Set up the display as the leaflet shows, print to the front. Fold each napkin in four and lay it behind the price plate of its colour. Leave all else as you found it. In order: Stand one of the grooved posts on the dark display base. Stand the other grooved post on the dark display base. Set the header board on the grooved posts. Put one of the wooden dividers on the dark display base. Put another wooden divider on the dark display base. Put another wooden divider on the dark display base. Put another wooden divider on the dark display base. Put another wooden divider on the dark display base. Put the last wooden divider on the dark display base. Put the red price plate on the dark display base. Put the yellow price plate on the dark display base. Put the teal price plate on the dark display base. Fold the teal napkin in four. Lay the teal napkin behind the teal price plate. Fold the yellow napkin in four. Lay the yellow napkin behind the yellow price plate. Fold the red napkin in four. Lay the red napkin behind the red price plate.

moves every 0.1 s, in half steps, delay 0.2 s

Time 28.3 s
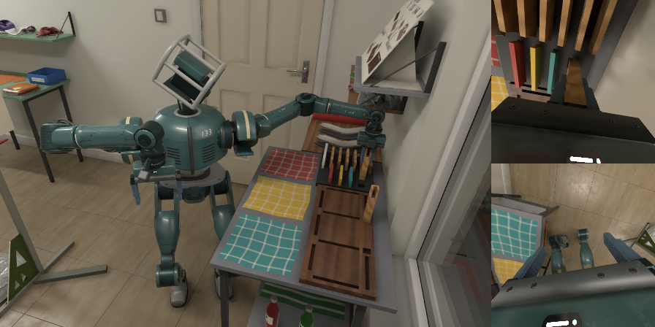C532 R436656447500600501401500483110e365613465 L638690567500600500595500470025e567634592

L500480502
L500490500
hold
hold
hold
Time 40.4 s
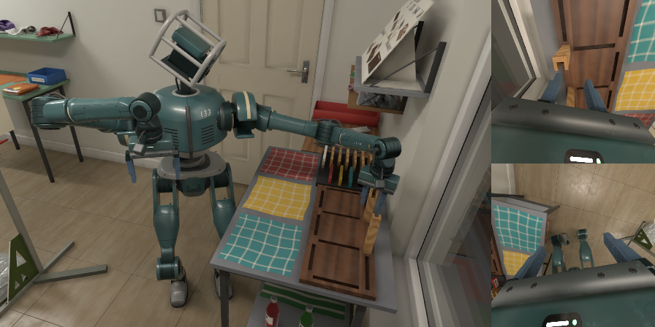C532 R436637447500600501401500483110e365594465 L605672464502600503421500561043e579638530

L491496535500538500500
L489496537498538500500
L489496537498538502500
L489496537500538502500
L491496535500538502500
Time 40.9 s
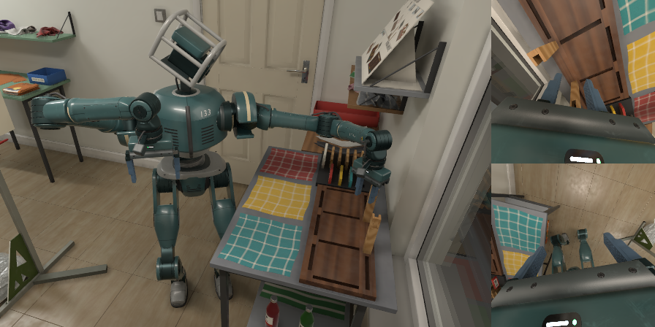C532 R436637447500600501401500483110e365594465 L602671473503600502447500585043e581635542

L491496535500538500500
L491498535500538500500
L493500534500538502500
L496502531500538502500
L498504531500538502500
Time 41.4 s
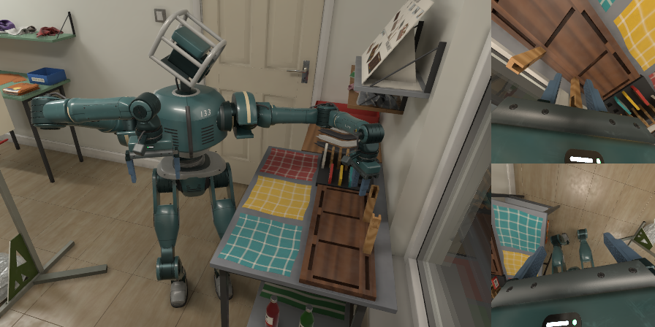C532 R436637447500600501401500483110e365594465 L599670482502600501480499598043e582630553

L496504529500538502500
L498504529500538502497
L498504531500540502500
L498504531500540500500
L496504531502538500500
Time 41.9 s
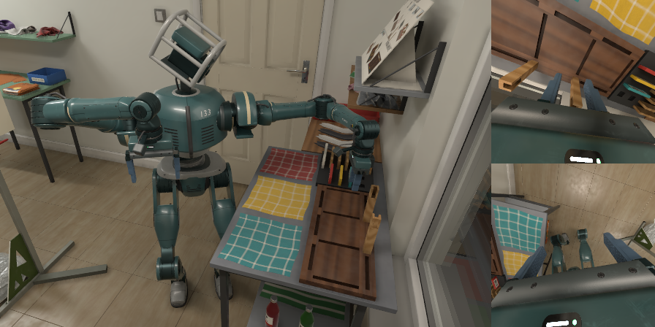C532 R436637447500600501401500483110e365594465 L598671490501600502515498599042e580625562

L496504529502538502500
L498504529500538502500
L498504531500538502500
L498502531500540502500e489486529
L498504531500540500497e491492524
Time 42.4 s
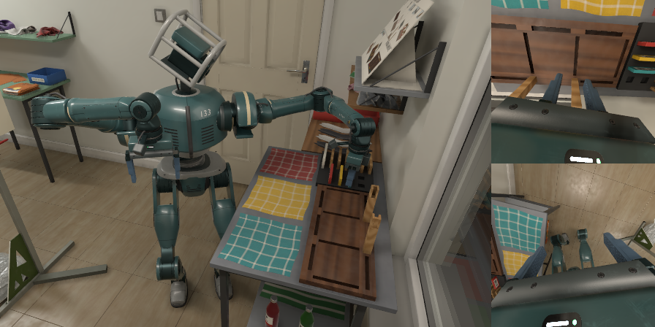C532 R436637447500600501401500483110e365594465 L597672498501600503549497587040e578619570

L498504529500538500500e489490527
L496504531500538502500
L496504529500538502500
L498504531502538500500
L498504529502538500500
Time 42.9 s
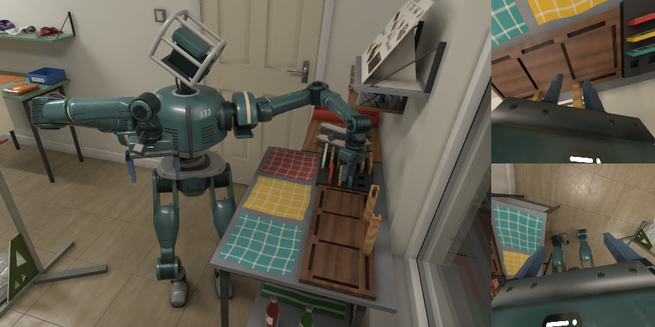C532 R436637447500600501401500483110e365594465 L596673507500600504576497564037e575616577

L498504531500540502500
L498504531500540502500
L498504531500538502500
L497504527500538502500
L497504527500534500500
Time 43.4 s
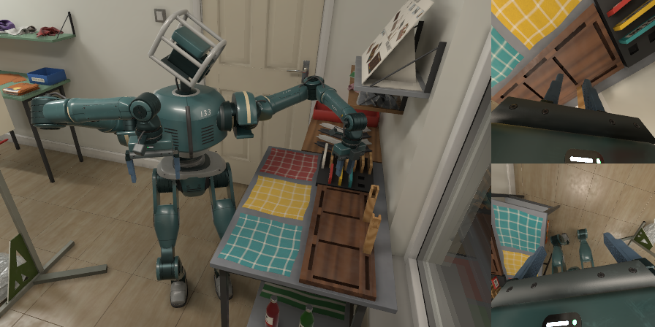C532 R436637447500600501401500483110e365594465 L596674515501600505594498534037e572612583

L498502521500526500500
L498502513502516500500
L501500506502508500500
L500500502
hold
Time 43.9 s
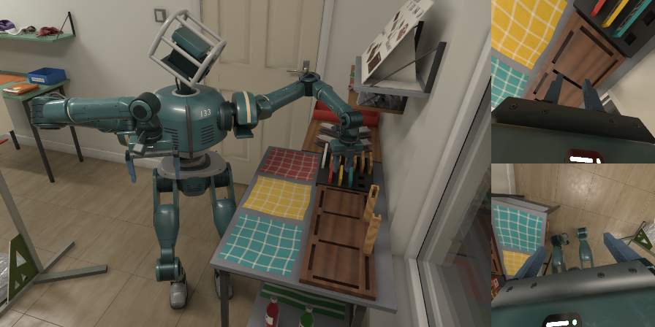C532 R436637447500600501401500483110e365594465 L595675521501600505600498508037e569610587

hold
B500500505
B500500518
B500500537
B500500552
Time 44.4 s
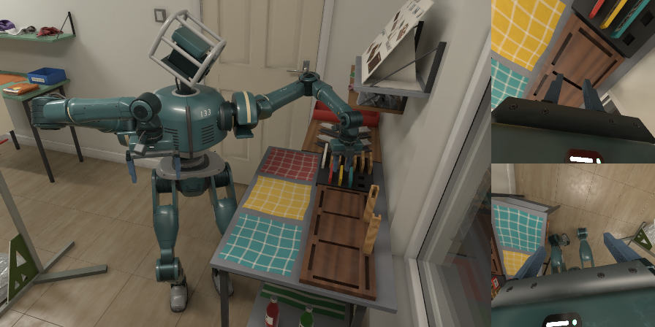C532 R437637447500600501402500482110e365594465 L595674522501600506600498507037e568610588

B500500560
B500500558
B500500549
B500500532
B500500513
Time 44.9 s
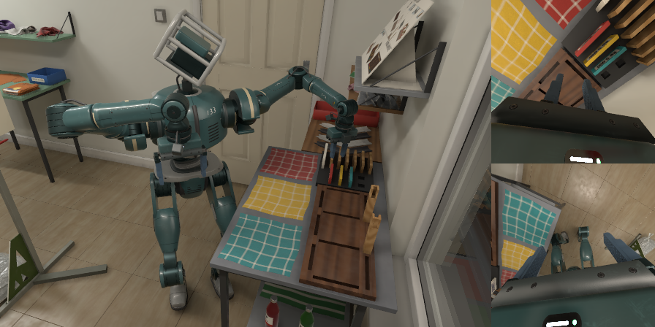C532 R457637447499600501407500464110e382594452 L598675551500600506596498526037e560610609

hold
hold
hold
hold
L500504508500504500500
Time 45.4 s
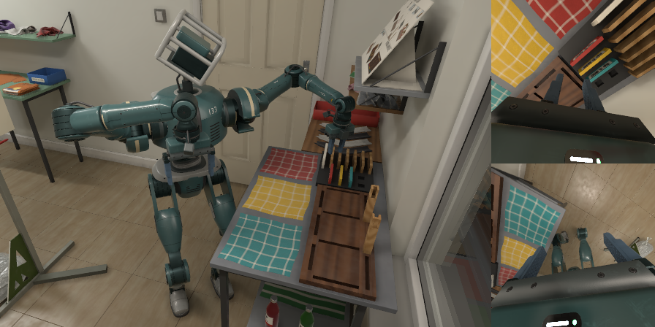C532 R461637448499600501408500460110e387594449 L598674557500600506595498530037e557610616

L499510518500510500497
L499518536502516500500
L498526552502524500497
L497532562502530500500
L497534566502532500500
L497536568504532500500
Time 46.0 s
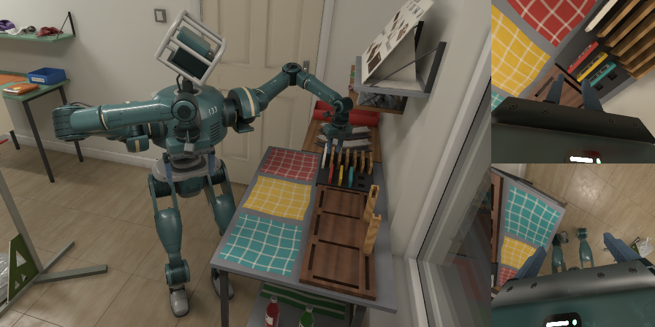C532 R461637448499600501408500460110e387594449 L598678564500600507598498519034e553609619

L499536568504532498496
L499534568502530498500e469500521
L501532566502528500500e471506521
L507534566502524500500
L511532565502520500500
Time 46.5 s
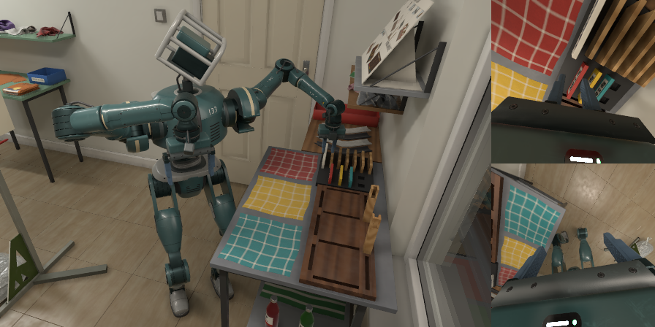C532 R461637448499600501408500460110e387594449 L597687582503600509599498490030e544607624

L513530563502516500500
L514526557500514498497
L510520542500510498500
L507512526500506500500
L503506514
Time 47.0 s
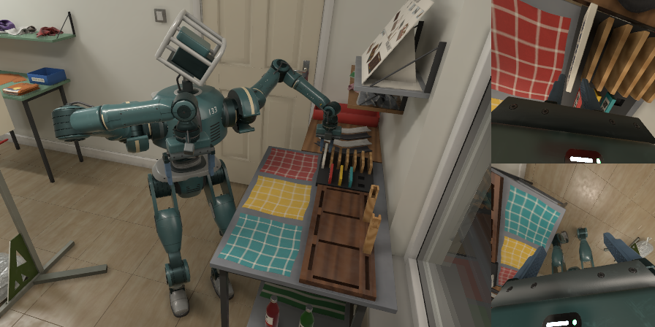C532 R461637448499600501408500460110e387594449 L600695598504599510596499472027e540608628

hold
hold
hold
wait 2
L502504502
L504508506
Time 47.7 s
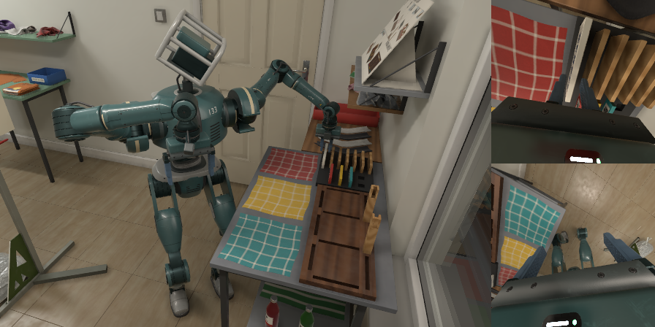C532 R461637448499600501408500460110e387594449 L601697602504599510595499469027e539609628

L505518514
L507526518
L509532520
L507536518e510522500
L505536514
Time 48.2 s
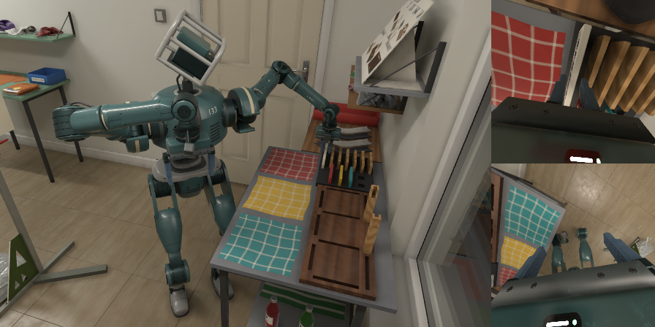C532 R461637448499600501408500460110e387594449 L602701605504599510595499469027e540610628

L504534508
L502526506
L502518504
hold
hold
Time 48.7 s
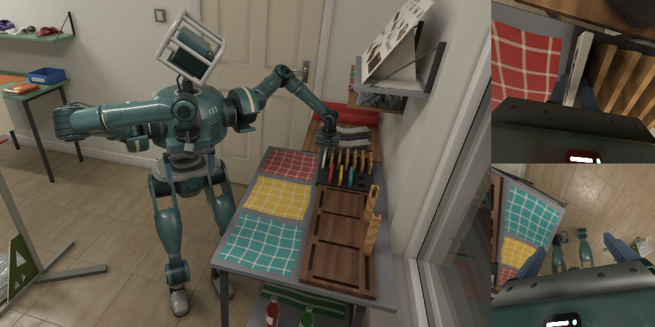C532 R461637448499600501408500460110e387594449 L603709608504599510595499469027e543614628

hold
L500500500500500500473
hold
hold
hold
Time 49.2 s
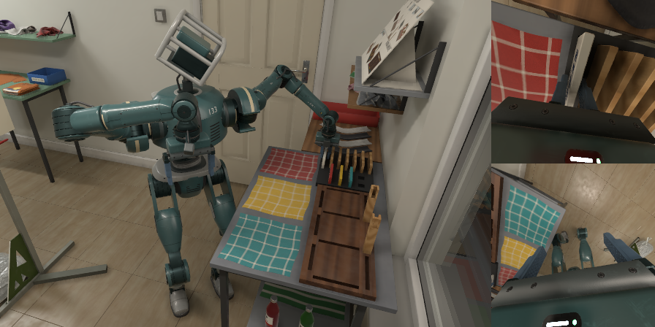C532 R461637448499600501408500460110e387594449 L603710608504599510595499469017e543615627

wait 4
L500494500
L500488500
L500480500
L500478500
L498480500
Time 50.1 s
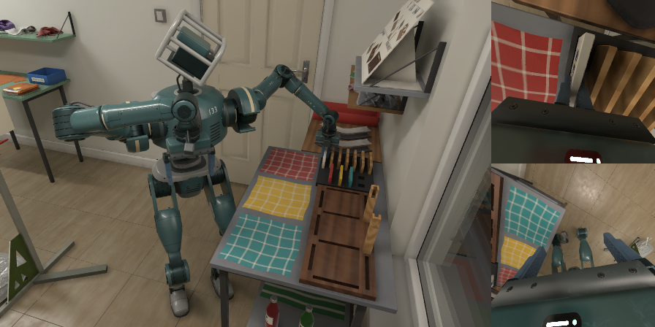C532 R461637448499600501408500460110e387594449 L603709608504599510595499469012e543614628

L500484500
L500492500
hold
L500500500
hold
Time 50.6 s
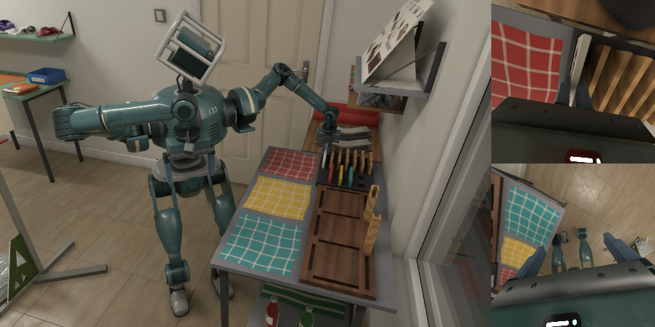C532 R461637448499600501408500460110e387594449 L603705608504599510595499469011e541612628

L500500498
L496498490
L493494476
L484490451e502496498
L475488423e506498496
L470488401e512500493
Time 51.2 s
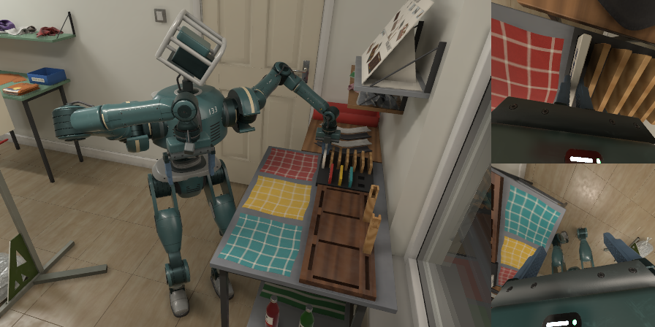C532 R461637448499600501408500460110e387594449 L602704607505599513595499470011e541611628

L467496386
L469500387
L471502391
L472502393
L473504385e537524478
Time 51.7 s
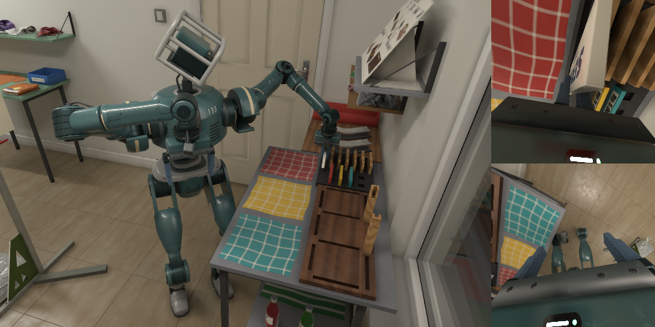C532 R460637448499600501408500460110e387594449 L597698587506598516595499470012e545609625

L476506391484502505500e537530478
L480502403492500504500e543530470
L480498409
L480492409
L480488411
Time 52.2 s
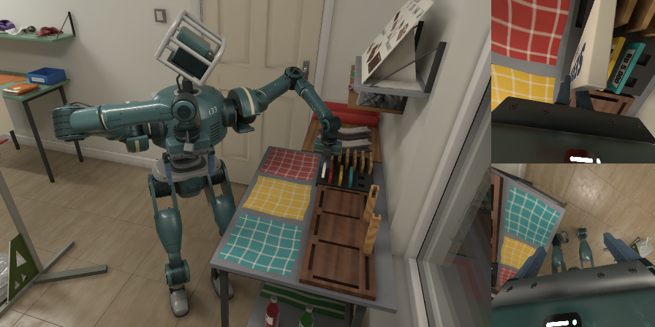C532 R461637448499600501408500460110e387594449 L591696561505599511595499469011e555614618

L482486413
L486486413
L492484414
L500482412
L508478414500502500500
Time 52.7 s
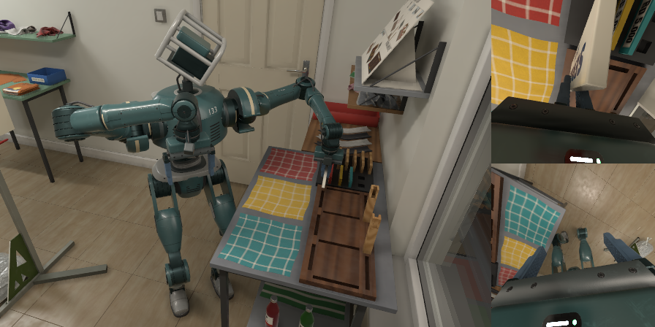C532 R461637448499600501408500460110e387594449 L587693538505599510595499470011e567621605

L513476416
L516474415
L518474415
L518476415
L517476417e516518413
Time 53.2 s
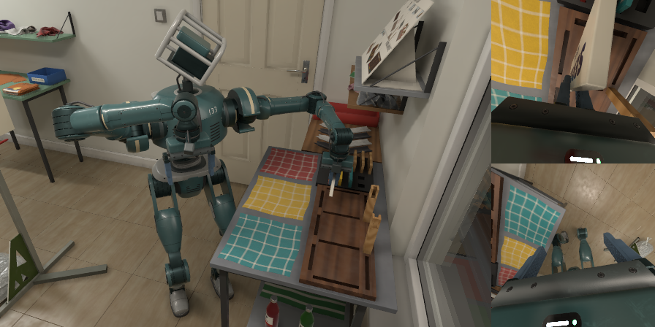C532 R461637448499600501408500460110e387594449 L589688515504599510595499469011e577630586

L516474415
L515474419
L515478427
L510484444
L507490464
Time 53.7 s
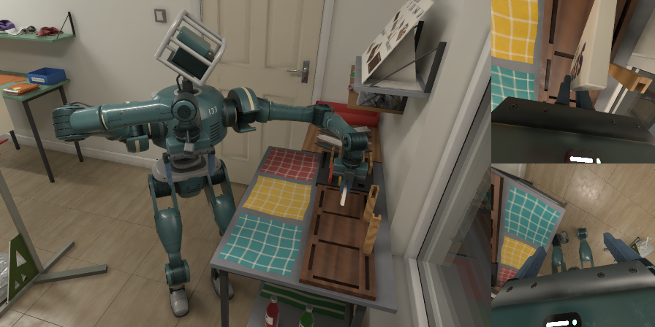C532 R461637448499600501408500460110e387594449 L594681494504599510595499470011e580636564

L503496484
L502498496
hold
hold
L498498498498500502500
L498496494494500502500
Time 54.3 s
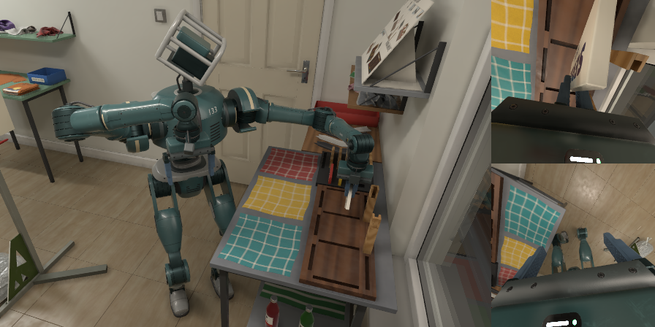C532 R461637448499600501408500460110e387594449 L595679487505599510595499470011e580636555

L498494488486500505500
L497490484480500507500
L495488482476500509500
L495486480474500509500
L495486480472500509500
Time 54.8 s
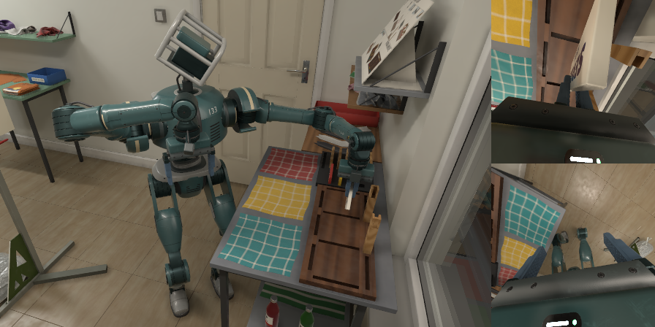C532 R461637448499600501408500460110e387594449 L595678485501600501595499470011e580636557

L495486478472500509500
L495486480474500509500
L495486480474500509500
L495484480472500509500
L497484480472500509500
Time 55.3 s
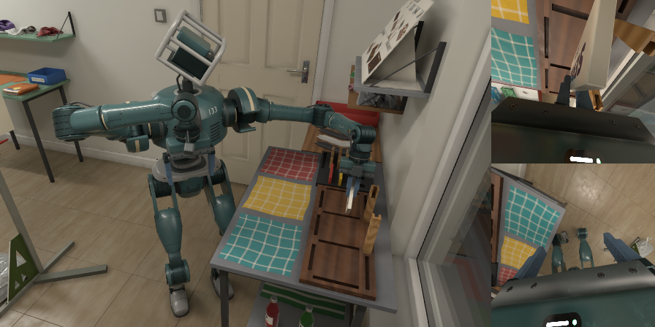C532 R461637448499600501408500460110e387594449 L593675479493597477595499470011e580636564

L501482482474498509500
L503478484474498509500
L504476488474500509500
L508472492474500509500
L510472492474500509500
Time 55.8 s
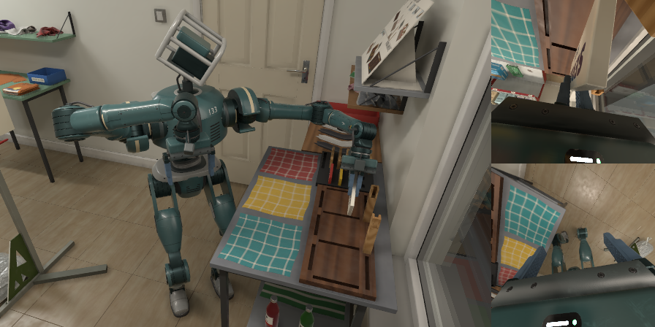C532 R461637448499600501408500460110e387594449 L593670474486587453596499470011e580636571

L512472493474500509500
L512472495474500509500
L514470495474498507500
L520476491478500505500
L530484489484500505500
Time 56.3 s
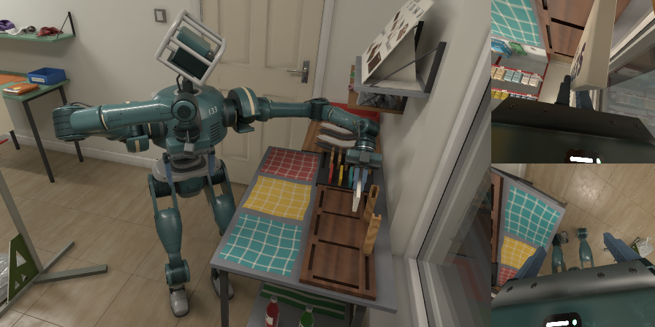C532 R461637448499600501408500460110e387594449 L595663472479572434595500470011e579634577

L539494486492500504500
L545498484496500502500
L547500484
L547502486
L535502487
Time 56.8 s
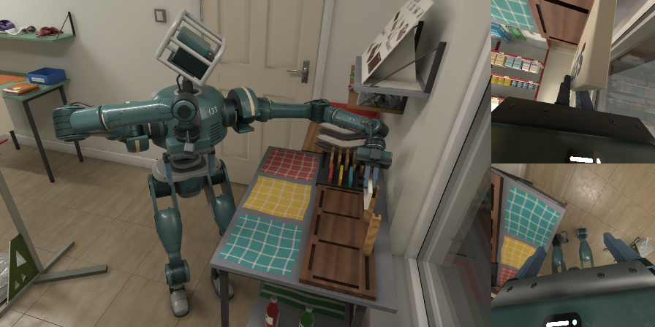C532 R461637448499600501408500460110e387594449 L604660469477563426595500470011e579636574

L522502493
L510500496
hold
hold
hold
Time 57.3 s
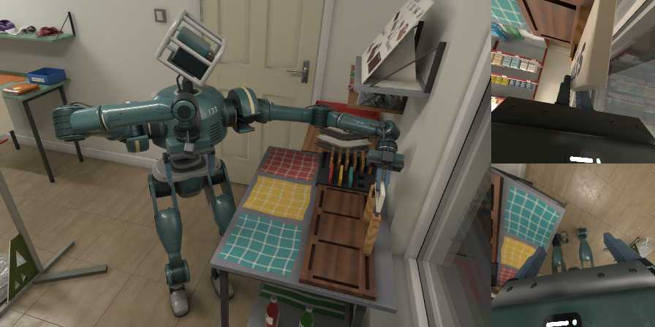C532 R461637448499600501408500460110e387594449 L612660467477563426595500470011e580638567

L500502502
L498506502500500498500
L498508502
L498508500
L498508500
L498510500
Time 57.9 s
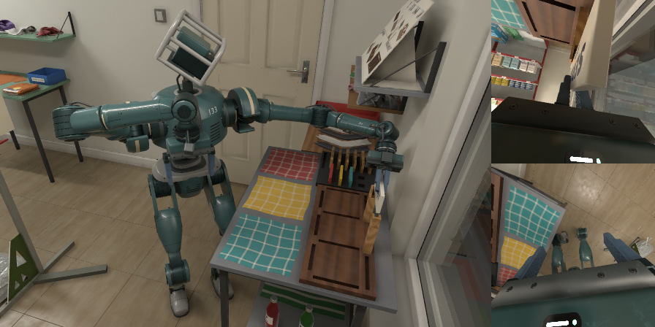C532 R461637448499600501408500460110e387594449 L611661467477563426595499470011e580638567

L500510500
L500510500
L500510500
L500510500
L500510500
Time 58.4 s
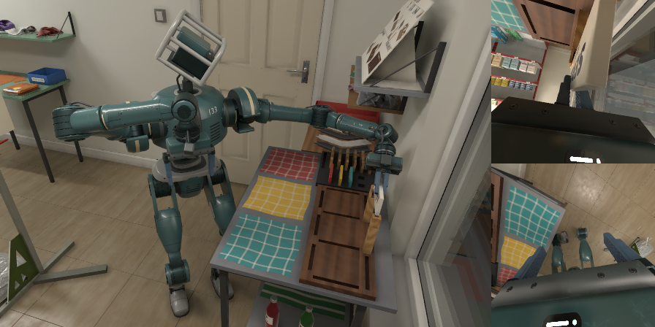C532 R461637448499600501408500460110e387594449 L611664467477563426595499470011e580639568

L500512500
L500512500
L500512500
L500510500
L500510500
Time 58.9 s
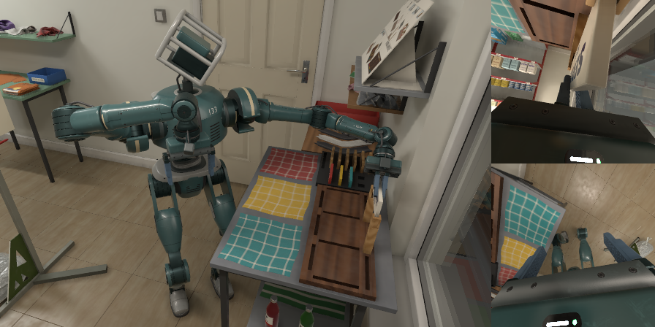C532 R461637448499600501408500460110e387594449 L611667467477563426595499470011e580640568

L500512500
L500512500
L500512500
L500512500e500496502
L500512500
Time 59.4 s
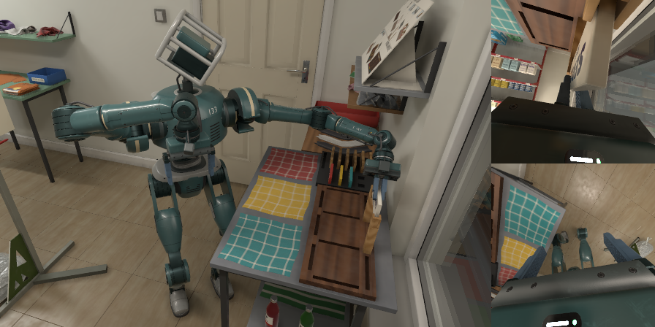C532 R461637448499600501408500460110e387594449 L611670467477563426595499470011e580640568

L502510500
L500510500
L500508500
L500508500
L500510500
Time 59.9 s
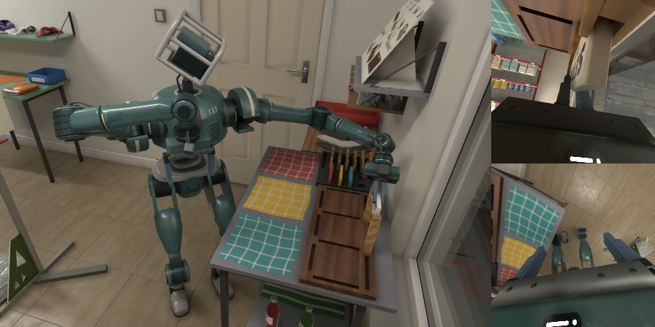C532 R461637448499600501408500460110e387594449 L611673467477563426595499470011e580640568

L500500500
hold
hold
hold
hold
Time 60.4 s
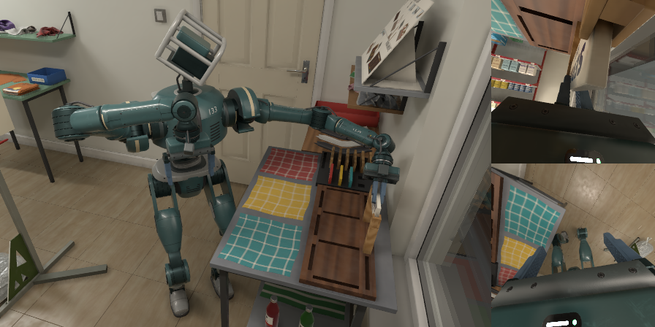C532 R461637448499600501408500460110e387594449 L611673467477563426595499470011e580640568

hold
L500500500500500500519
hold
hold
hold
hold
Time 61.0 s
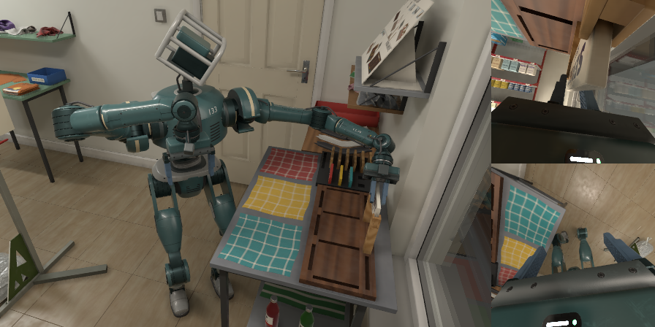C532 R461637448499600501408500460110e387594449 L611673467477563426595499470029e580640568

hold
L500488502
L498476508
L493462522502500498500
L484458537508500496500
L474468555514500495500
L465484571518500495497
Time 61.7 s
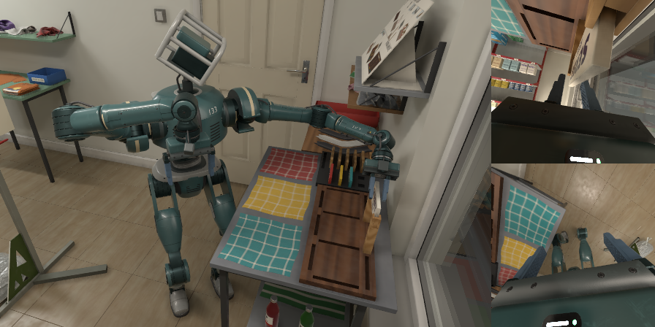C532 R461637448499600501408500460110e387594449 L610669469477563426595499470030e580639571

L463498581522500493500
L462504585524500493500
L468510589526502493500
L476514591528502493500
L488520594528500491500
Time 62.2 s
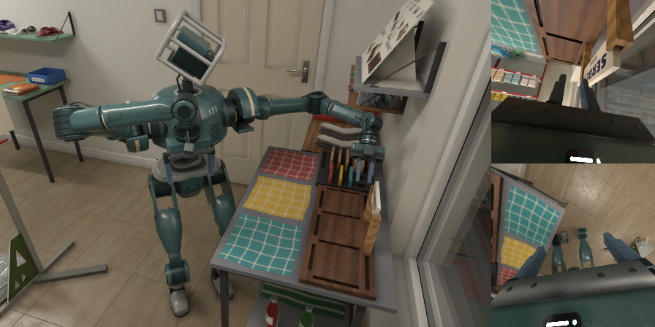C532 R461637448499600501408500460110e387594449 L602664487482576438596498470027e577630587

L498526592530500491500
L504528594530500491500
L506528596530500491500
L506526596530500491500e477476533
L506528596532500491500
